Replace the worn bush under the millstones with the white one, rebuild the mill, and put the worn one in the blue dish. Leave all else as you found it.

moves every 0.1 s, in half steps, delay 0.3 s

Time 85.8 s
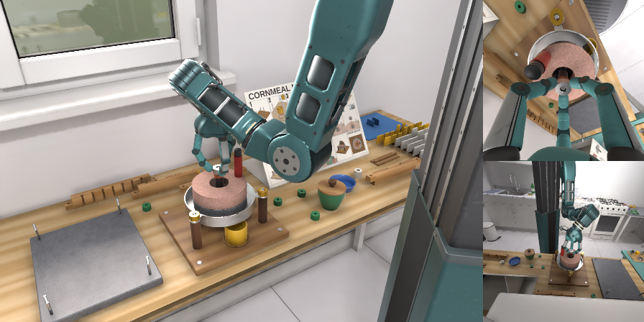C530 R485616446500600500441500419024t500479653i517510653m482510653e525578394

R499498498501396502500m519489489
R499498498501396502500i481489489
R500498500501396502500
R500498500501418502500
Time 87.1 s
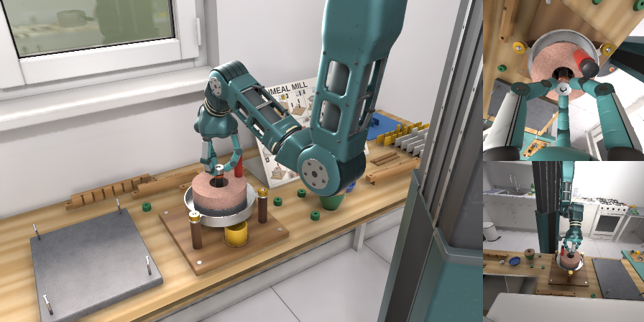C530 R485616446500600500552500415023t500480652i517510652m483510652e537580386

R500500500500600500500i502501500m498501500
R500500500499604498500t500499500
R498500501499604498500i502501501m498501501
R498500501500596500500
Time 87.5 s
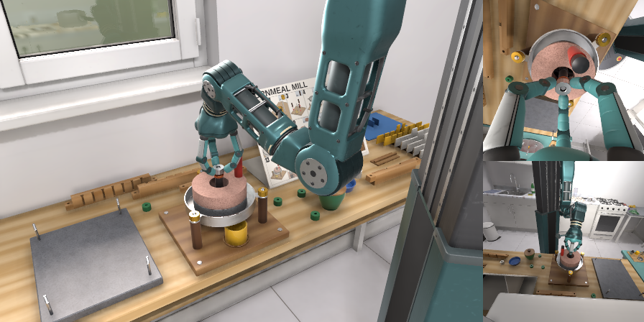C530 R485615446500600500525500403027t500477652i519511652m481511652e535580387

R498500501500562500500t500499501
hold
hold
hold
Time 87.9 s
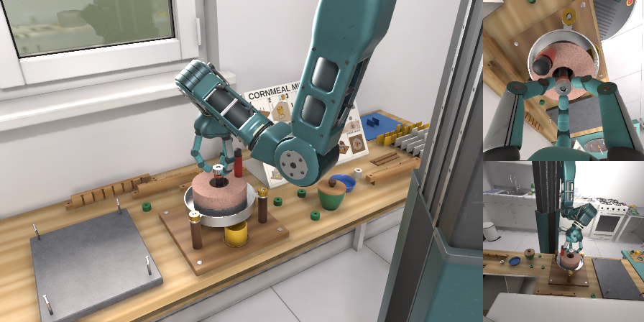C530 R485615446499600500451500413031t500476652i521512653m480512652e527579393

hold
R500500500
hold
R500502500
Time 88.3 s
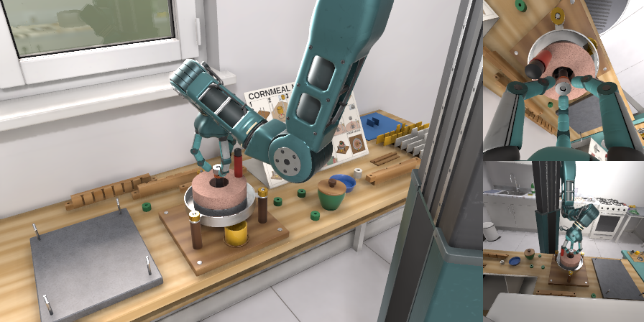C530 R485615446500600500443500418032t500475653i521512653m479512653e525578394

hold
hold
hold
R500500500500502500500t500505500i495497500m504497500
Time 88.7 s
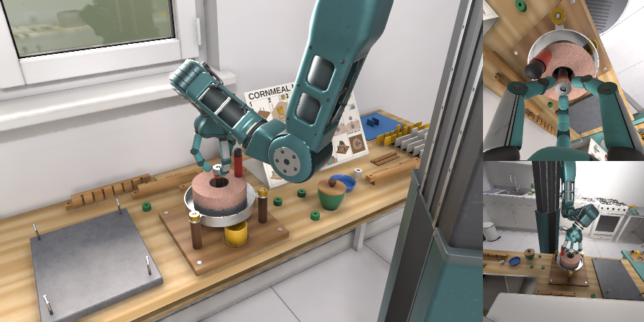C530 R484616446500600500443500418032t500475653i521512653m479512653e525578394

hold
R500498500500502500500t500506500m505497500
R500498500500502500500t500501499i499499499m501499499
R500500500500502500500t500507497i491495496m508495496
R500500500500496500500t500513494i483490491m516491491
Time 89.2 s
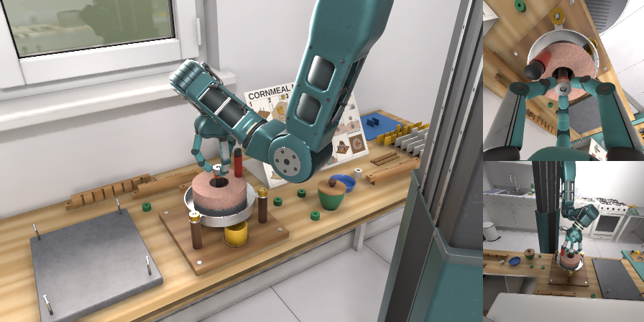C530 R485616446500600500442500418026t500479653i518510653m482511653e525578394

R500500500500458500500t500517492i479488488m521488488
R500500500500418500500
R500498500500400500500i480488488m519489489
R500498500501396502500
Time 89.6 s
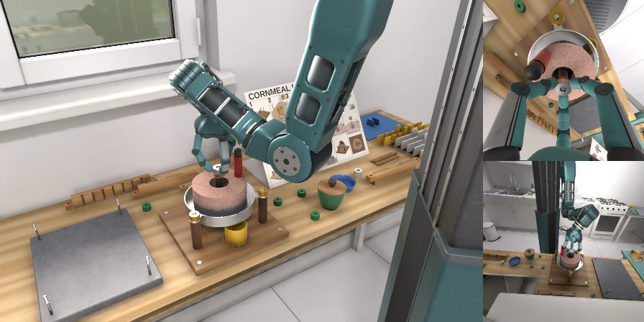C530 R485616446500600500442500418023t500480652i517510653m483510652e525578394

R500498500501394502500
R500498500501402502500
R500498500503440501500
R500498500503478501500
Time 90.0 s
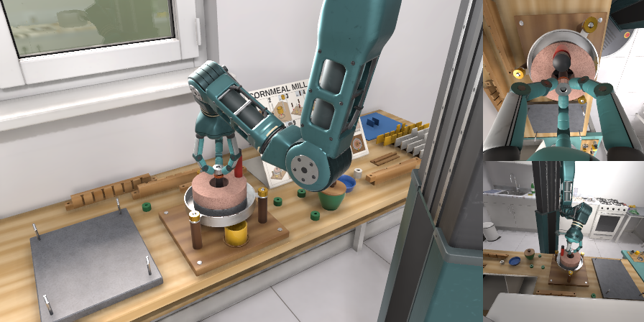C530 R485616446500600499507499400022t500480652i517510652m484509652e533580389

hold
hold
hold
hold
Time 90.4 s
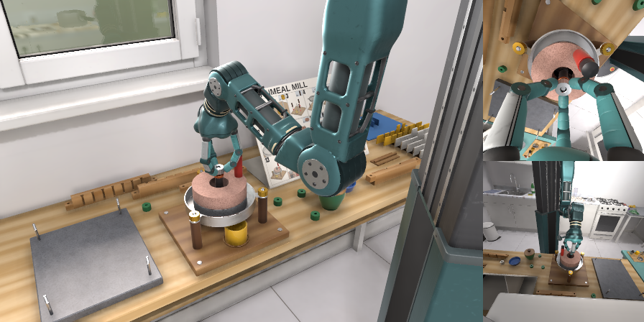C530 R485616446500600500552500414022t500481652i517510652m484509652e537580386

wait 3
R500496500t500508497i489494495m510494495
R500496500500498500500t500499500i499500500m501500500
Ri501500500m499500500
R500498500500504500500t500499500i501501500m499501500
R499500498498540501500t500498499i501501499m499501499
R499500498497582499500t500497499i502501499m498501499
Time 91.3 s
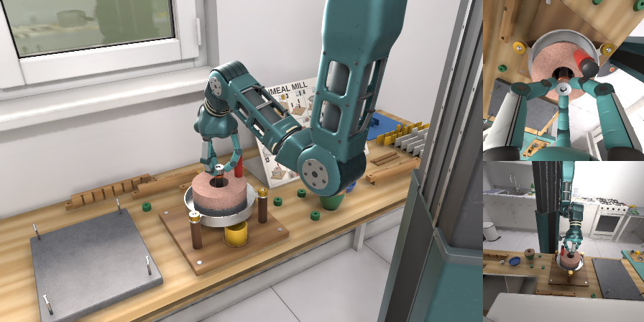C530 R485615446500600500552500415025t500479653i518510653m482510653e537580386

R500500500499600498500
R498500501501604497500t500499500i502501500m498501500
R498500501500604500500i502501500
R500500500500598500500
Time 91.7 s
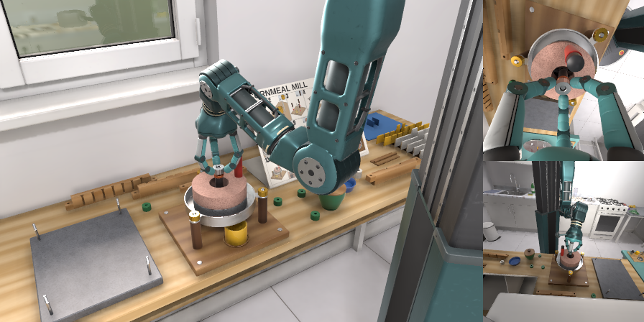C530 R485615446500600499515499401029t500476652i519511652m481511652e535580387

R500500500499560498500
R500500500499522498500
Rt500499500
Rm499501500
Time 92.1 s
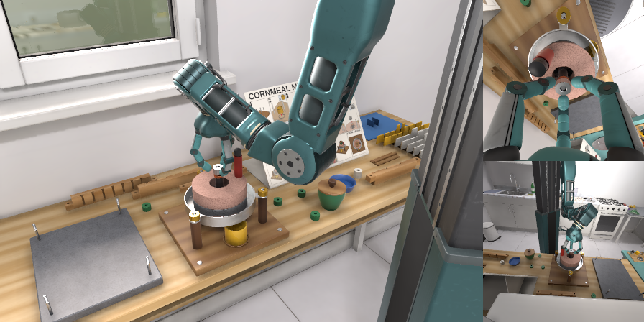C530 R484615446499600500446500416032t500476652i521512652m480512652e526579393

hold
hold
hold
R500502500
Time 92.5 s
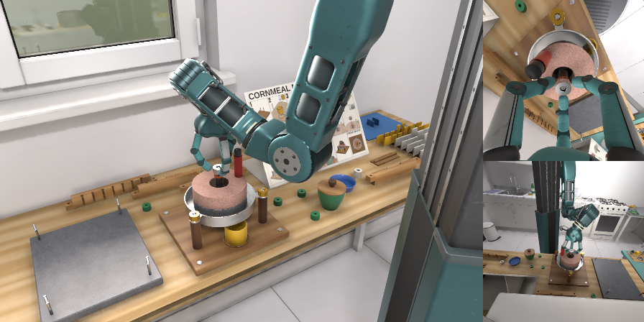C530 R485615446500600500443500418033t500475652i521512652m479512652e525578394

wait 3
Rt500504500i496498500m503498500
R498500501500502500500
hold
R500500500500502500500t500504500i496498500m503498500
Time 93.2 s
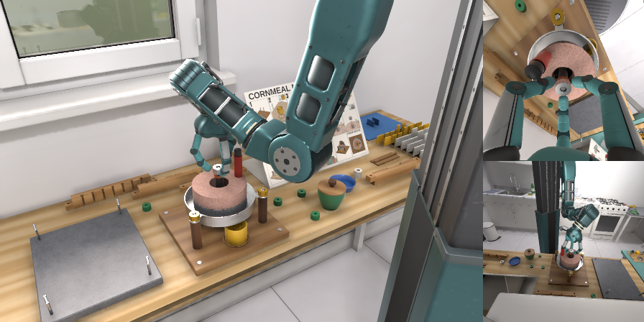C530 R485616446500600500443500418033t500475652i521512652m478512652e525578394

R500500500500502500500t500499500i499499500m503498500
R500500500500496500500i501500500
R500500500500458500500t500502499i496498498m502499499
R500500500500418500500t500510497i488493494m510494495
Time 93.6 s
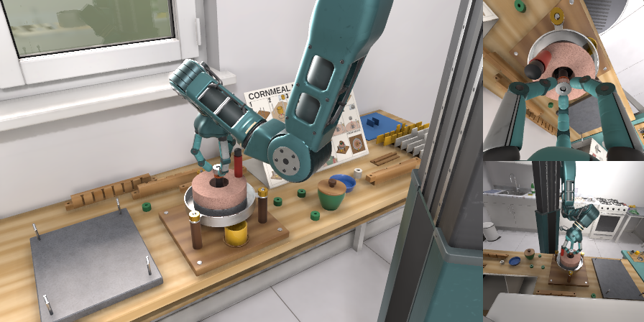C530 R484616446500600500442500419025t500479652i518510653m482510652e524578394

R502500499500398500500t500515494i482489490m516491491
R502498499501396502500t500517493i479488488m519489489
R502498499501396502500
R500498500501402502500
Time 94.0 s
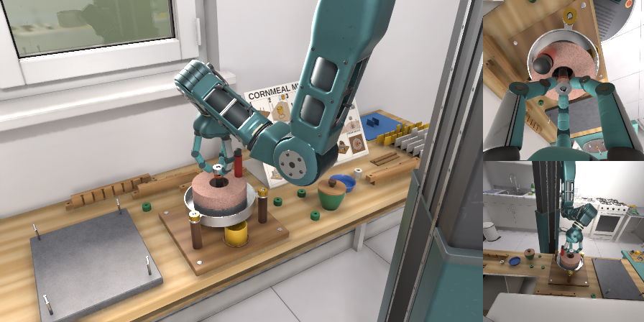C530 R484616446500600499469499405024t500479652i518510652m483510652e528579392

R500496500501438502500
R500492500
Rt500513494i482490491m515492492
Rt500511495i485492493m512493494
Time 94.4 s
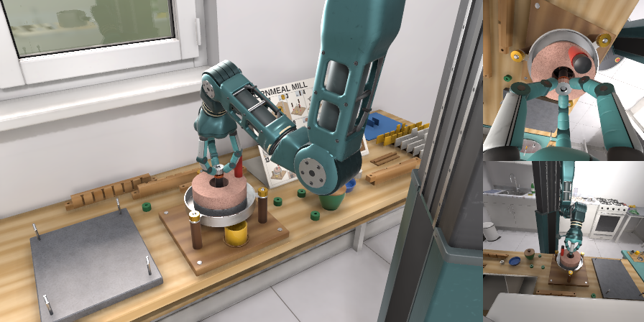C530 R484616446501600499543499410022t500480652i517510652m484509651e536580387

hold
hold
R502480499
R497464499
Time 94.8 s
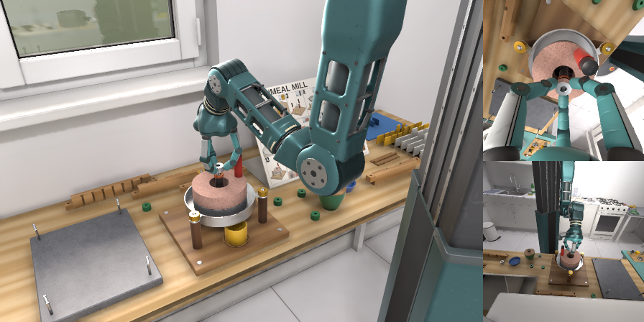C530 R484615446500600500552500414022t500480652i517510652m484509651e536580386

R475472491
R448496480
R430522473
R422544468
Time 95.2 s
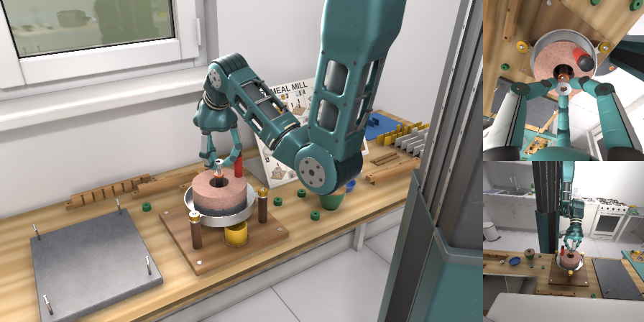C530 R484610446500600500551500414022t500480652i517510652m484509652e534580388

R419552466i484491491m513493493
R419554466t500513494i482490490m515492492
R420554468t500515493i480489489m517491491
R420554468t500516492i479489488m518491490
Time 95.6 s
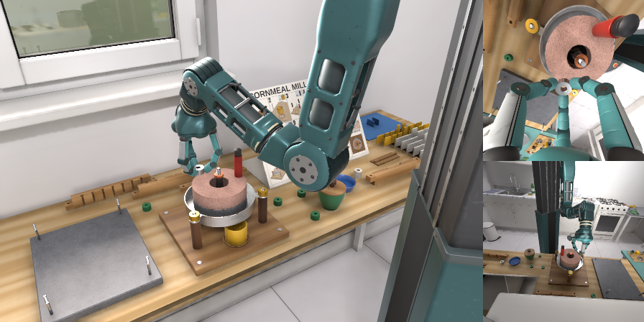C530 R471615440500600500551500414022t500480652i517510652m484509652e530579390

R420552468i479489488
R420552468i479489488m518491490
R419552466
R424554469
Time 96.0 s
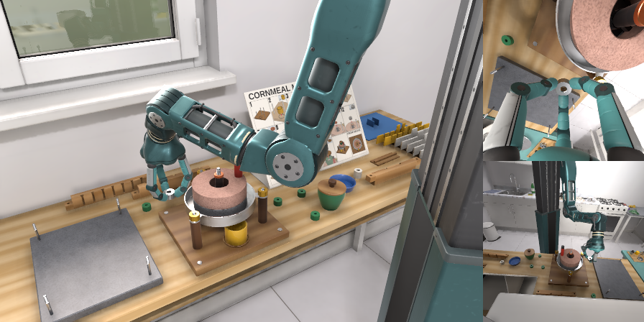C530 R451628432501600500551499414022t500480652i517510652m484509651e519577391

R445560477
R470564486
R489556494
R497546499i479489488m518491490
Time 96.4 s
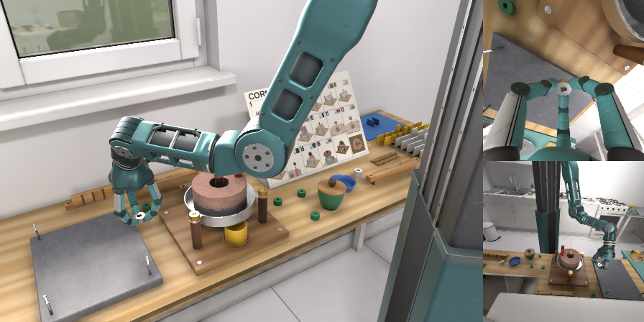C530 R436638426501600500551499414022t500480652i517510652m484509651e508573392

R501534502i479489488m518491490
R501522502i479490488m518491490
Rt500513493i482491490m515493492
R502502499t500511495i485493493m512494494
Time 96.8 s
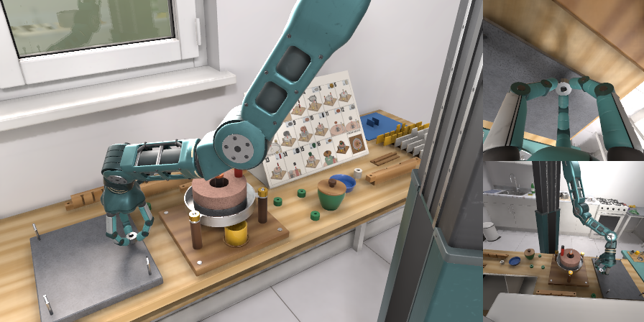C530 R432651424500600500552499414022t500480652i517510652m484509651e501570393

Ri485493493m512494494
Ri485493493m512494494
Rt500509497i488495495m509496496
R500502500500502500500t500503499i496498499m503498499
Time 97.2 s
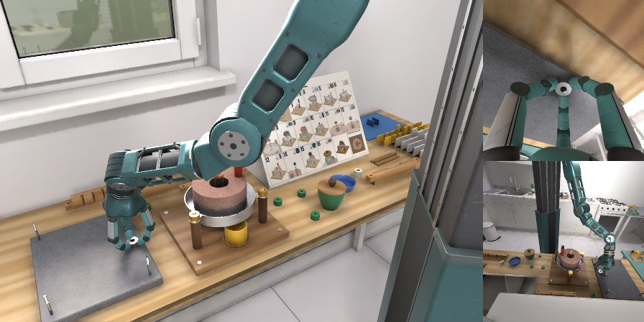C530 R432654424500600500551500414022t500480652i517510652m484509652e500569393

Rt500499500i501500500m499500500
hold
Rt500498500i501501500m499501500
R500500500t500498500i502501500m498501500
Rt500494500i506504500m494503500
